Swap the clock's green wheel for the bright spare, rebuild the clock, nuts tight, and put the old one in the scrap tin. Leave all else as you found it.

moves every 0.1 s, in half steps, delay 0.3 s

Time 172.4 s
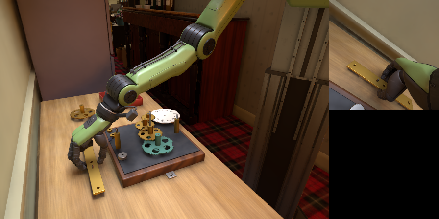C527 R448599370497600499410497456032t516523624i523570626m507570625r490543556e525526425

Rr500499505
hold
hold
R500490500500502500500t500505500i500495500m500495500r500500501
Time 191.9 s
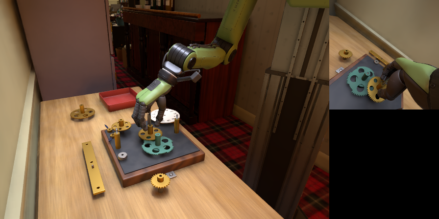C527 R488583395496600498413495452027t515526624i524568625m506568625r490540566e556541468

hold
hold
R498498500
hold
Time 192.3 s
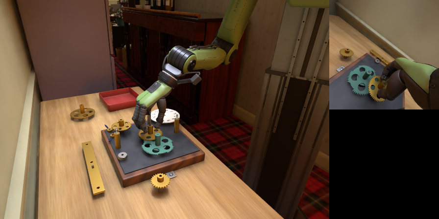C527 R488584395496600498413495451027t515526624i524568625m506568625r490540566e556541468

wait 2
Rt500505500i500495500m501495500
hold
Rt500505500i500495500m500495500
Rt500504500i500495500m500495500
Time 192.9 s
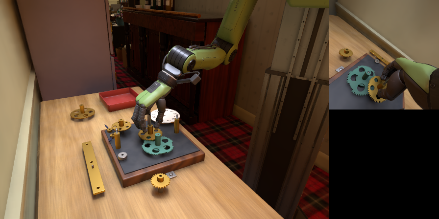C527 R488584395495600498413495451027t515526624i524568625m506568625r490540566e556541468

Rt500504500i500495500m500495500
Rt500504500i500495500m500495500
Rt500505500i500495500m500495500
Rt499500500i500498500m500495500
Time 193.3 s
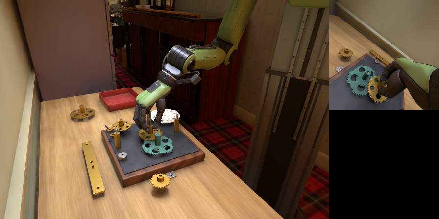C527 R488584395495600498413495451015t515532624i524562625m506562625r490540566e556541468

Rt500505499i499497499m500498499
Rt501513496i498494498m499495497r500501498
Rt502518494i498493497m499494496r500500497
Rt502516494
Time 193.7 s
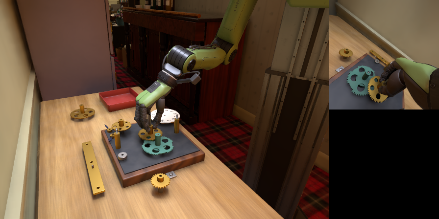C527 R488584395495600498413495451010t515533625i524558626m507557626r490540566e556541468

Rt502516495i499491497m500493497r500500497
Rt501515495r500500497
R498492500t500515495i498490497
R500480500500502500500t500516494r500500497
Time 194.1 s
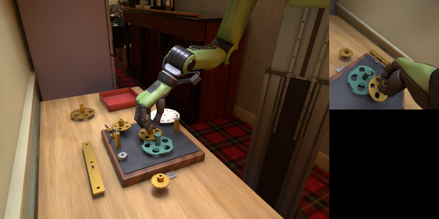C527 R488584395495600498413495451006t516536624i524558625m506557625r490540563e556541468

R500464500500504500500m500493497
R500452500500506500500t500519493i498490496m500492496r500501497
R500448500500506500500t500520493i498489496
R500446498500506500500t500521492m499491496r500501498
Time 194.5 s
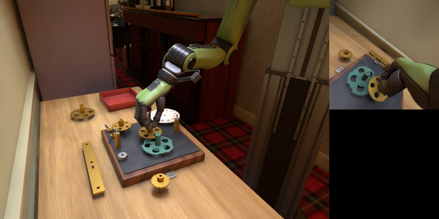C527 R488582395495600498412495452006t516536624i524557626m506556625r490540559e555541468

R500446498500506500500r500501499
R500446498500506500500
R500446500500506500500r500501499
R500446500500506500500
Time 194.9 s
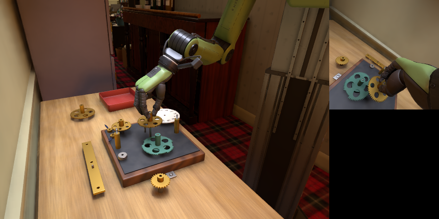C527 R488571395495600498410495456005t516536624i525557626m506556625r490541557e553540468

R499450496500506500500
R497456492
R493474479500498500500
R488496464500492500500
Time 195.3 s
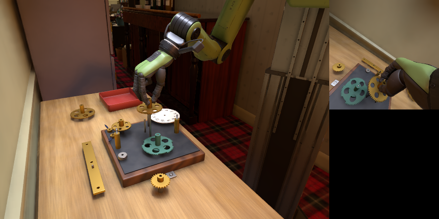C527 R488560395495600498409494460005t516537624i525557626m506556625r490543556e549540466

R482520449500486500500
R476536434500482500500
R473552426500480500500
R474562422500480500500
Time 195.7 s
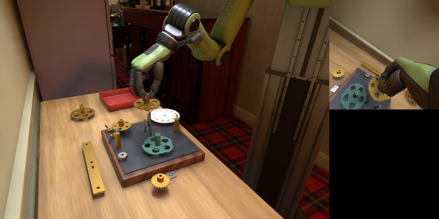C527 R486556390495600498410495458005t516537624i525557626m506556625r490543556e546540460

R475566424500482500500
R477566429498484500500
R481562445498488502500t500520492i497489495
R488558466500492502500
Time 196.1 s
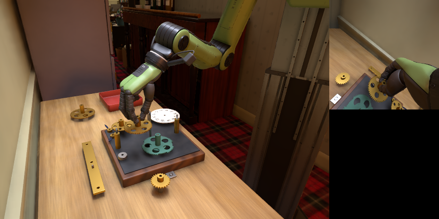C527 R481568375496600498416495446005t516537624i525557626m506556625r490543556e547541447

R496546485
R499534496500498500500
R500520500
hold
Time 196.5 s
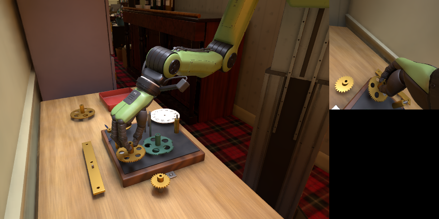C527 R477580365496600497421495439005t516537624i524557625m506556625r490543556e546540437

hold
Rt500515494i498492497m500493496
Rt500505498i499497499m500497499
Rt500499500i500501500m500501500
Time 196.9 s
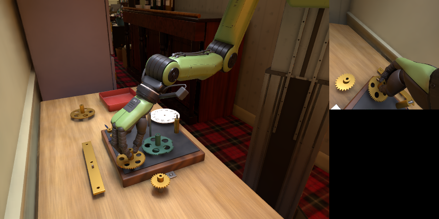C527 R477584364496600497421495439005t516537624i524557625m506556625r490543556e546540437

Rt500498500i500502500m500502500
Rt500497500i500503500m500504500
Rt500496500i500504500m500504500
Rt500492500i500510500m500510500r500498504
Ri499508500m500508500r500499505
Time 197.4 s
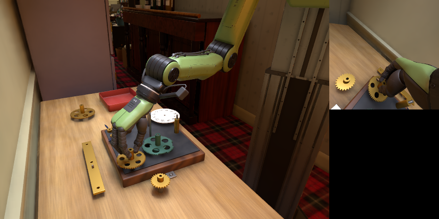C527 R477584365496600497421495439009t516534624i525558625m506558625r490543556e546540437

Ri499505500r500500507
Rr500499506
Rr500499505
hold
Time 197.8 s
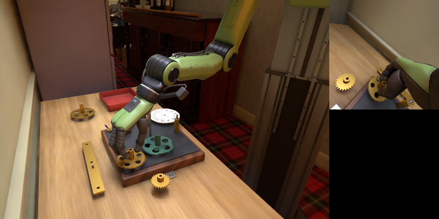C527 R477584365496600497421495439024t515527624i524567625m506566625r490541559e546540437

hold
R500486500r500500501
R500472500
R505462505500502500500
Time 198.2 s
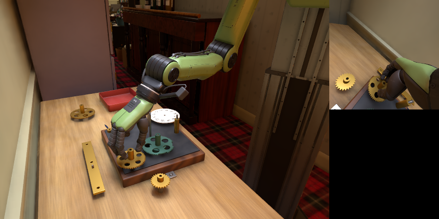C527 R477584365496600497421495439027t515526624i524568625m506568625r490540565e546540437

R513460512
R527470528500502500500
R539486541
R551498555500502500500
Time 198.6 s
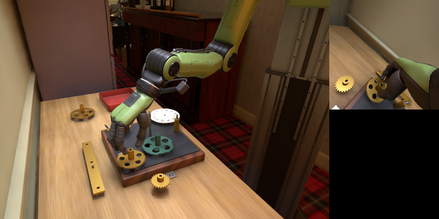C527 R477579365496600497421495439027t515525624i524568625m506568625r490540566e546540437

R559500560
R555506555
R543512542
R527526526
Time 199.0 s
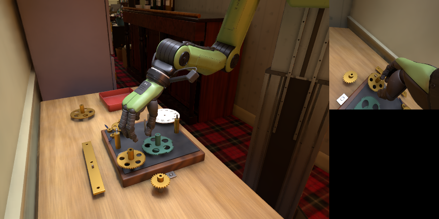C527 R485575373496600497420495440028t515525624i524568625m506568625r490540566e552542445

R513538512500498500500
R505540505
R502532500500498500500
R502518500
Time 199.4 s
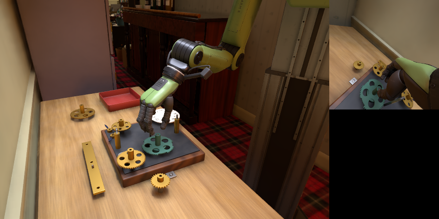C527 R494578382496600497420495440028t515525624i524568625m506568625r490540566e559543456

hold
hold
hold
R498500498
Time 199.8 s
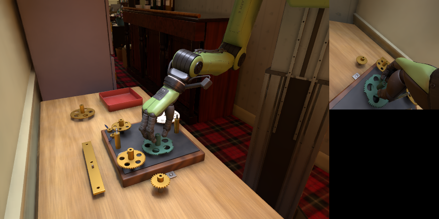C527 R494584383496600497421495439028t515525624i524568625m506568625r490540566e561544457

hold
R498498500
hold
hold
hold
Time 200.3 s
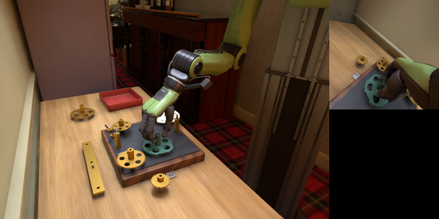C527 R494584382496600497421495439028t515525624i524568625m506568625r490540566e561544457

Rt500505500i500496500m501495500
hold
Ri500495500m500495500
Rt500504500i500495500m500495500
Rt499504500i500495500m500495500
Ri500495500m500495500
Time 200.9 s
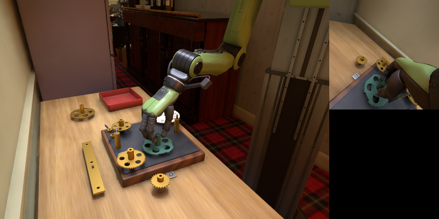C527 R494584383496600497421495439021t515529624i524565625m507565625r490540566e561544457

Rt500504500i500495500m500495500
Rt500505500i500499500m500495500
Rt500501500i500499500m500499500
Rt501509497i499495498m499496497r500500499
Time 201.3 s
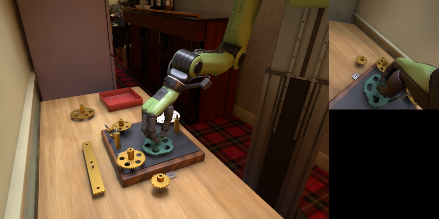C527 R494584383496600497421495439012t515533624i524560625m506559625r490540566e561544457

Rt502517493i498491496m499492495r500500497
Rt502516494i498491497
Rt502516495i498491497r500500497
Rr500500497
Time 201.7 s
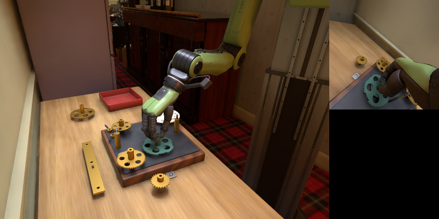C527 R494584383496600497421495439008t515534624i524558626m506557625r490540566e561544457

R500492498t501516495i498491497m500492497
R500480498500502500500t501516494r500500497
R498464498t501517493i498490496r500500497
R500452500500502500500t502520492i498489496m499490495
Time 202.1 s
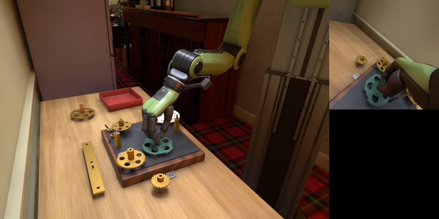C527 R494584383496600497421495439006t515536624i524558625m506556625r490540562e561544457

R500446500500502500500t502521492i498488496r500501497
R500442500500504500500
R500442500t501521492
R500446500500504500500r500501499
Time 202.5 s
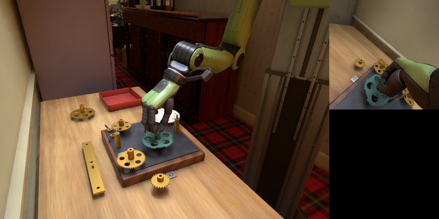C527 R494577383496600497420495440006t515536624i524557625m506556625r490540558e560543457

R500448500
R500446498500504500500
R494448501500506500500
R485456510500510500500
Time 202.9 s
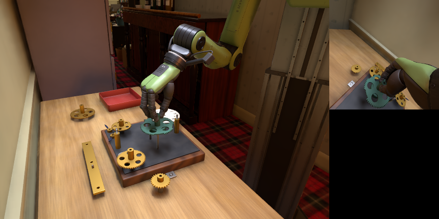C527 R494566383496600497418495443005t516537624i524557626m505556625r490542556e557543455

R469470522500516500500
R454484532500524500500
R440494541500530500500
R432498546500534500500
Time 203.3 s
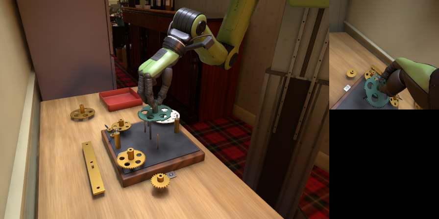C527 R492557384495600497415495447005t516537624i524557626m505556625r490542556e552542454

R425504549500536500500
R421514552500536500500
R419526554500534502500t500520492i497488495r500501500
R418536556500532502500
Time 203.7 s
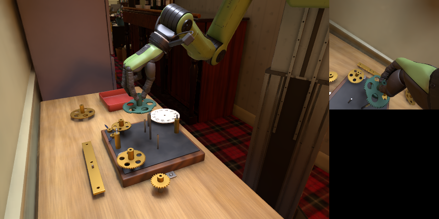C527 R479556392495600498406495467005t516537624i524557626m505556625r490542556e543539459

R420544554502528500500
R422546555502526500500
R425548553500524502500
R425548553500522502500
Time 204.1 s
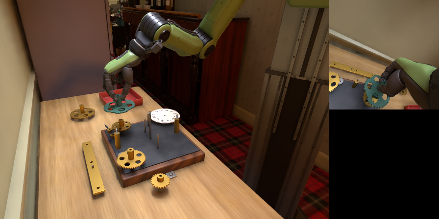C527 R462563403495600499401495490005t515536624i524557626m505556625r490543556e533534464

R423548553500518502500
R423546553500516502500
R429546549500514500500
R440544543500508500500
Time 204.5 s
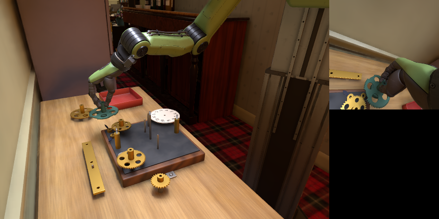C527 R446574413495600500400495507005t515536624i524557626m505556625r490543556e527530465

R460544529
R480546518500494502500
R495542505500490502500
R502530502502490500500
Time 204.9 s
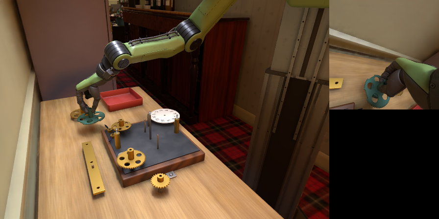C527 R432584423495600501401495515005t515536624i524557626m505556625r490543556e521527461

R502516498
R500504498500498500500
hold
hold
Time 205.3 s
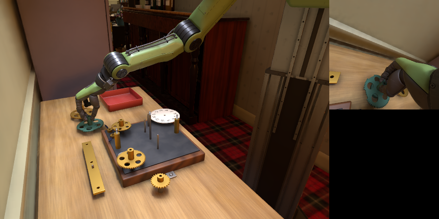C527 R431592424495600501401495510005t515536624i524556625m505556625r490543556e520526458

R500502500t500515494i498491496m500493496
Rt500505499i499497499m500497499
Rt500499500i500501500m500501500
Rt500498500i500503500m500503500
Rt500498500i500504500m500504500
Rt500497500i500504500m500504500
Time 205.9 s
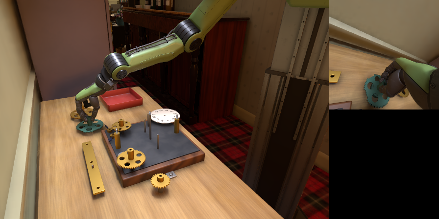C527 R431593424495600500401495510006t514535624i524557625m505556625r490543556e520526457

Rt500491500i500510500m500510500r500498504
Rt500493500i500508500m501508500r500497506
Ri500505500r500497507
Rr500499506
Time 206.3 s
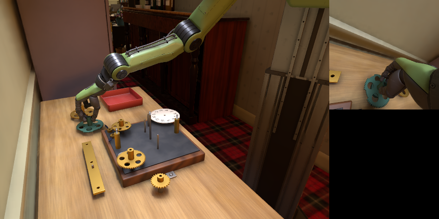C527 R431593424495600501401495510014t514532624i524561625m505560625r490543556e520526457

Rt501500500
hold
Rr500500501
hold
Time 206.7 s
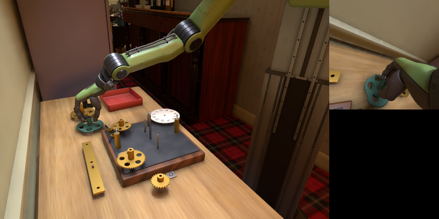C527 R431593424495600501401495510027t514526624i524568625m506568625r490540564e520526457

hold
R500490500500502500500
R498480500500504500500
R495468493500504500500
R490464487500504500500
R485462478
R483468476
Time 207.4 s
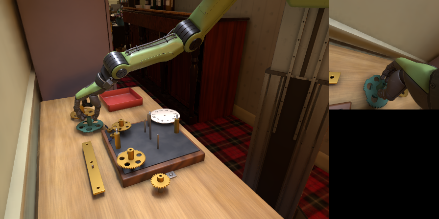C527 R431591424495600501401495511027t515526624i524568625m506568625r490540566e520526458

R484476480
R488482486
hold
hold
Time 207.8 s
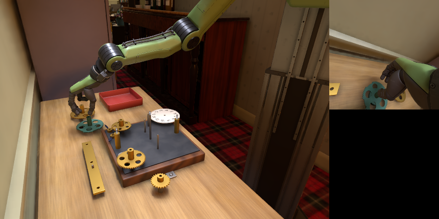C527 R428584420495600501401495513027t515526624i524568625m506568625r490540566e518525456

hold
R500500498
B501500499
B506500489
